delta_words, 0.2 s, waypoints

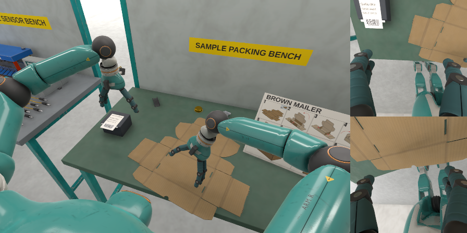R 30 612 418, -41 91 -7, 65 23 -72, 126, tips 0 -75 146, 12 74 147, -12 74 147. L -230 462 606, 0 100 0, 94 0 -34, 126, tips 0 75 145, 12 -74 147, -12 -74 147. Base. Camera 752, -1 65 76, 100 1 0

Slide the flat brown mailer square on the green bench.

R right 51 down 16 away 8 tipaway 5 ccw 9 tipright 15t500500500i500500500m500500500 L down 1 tipaway 0 B500500500
